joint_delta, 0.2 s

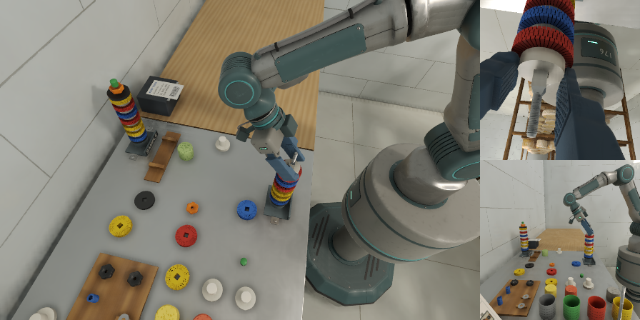R joints -27 26 93 7 96 -159, 394 217 211, -57 -14 -81, 10 -99 10, 40. Torso joints 89. Camera 384 591 714, 21 -51 -83, -90 -44 4

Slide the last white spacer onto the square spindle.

R500500499500501500532
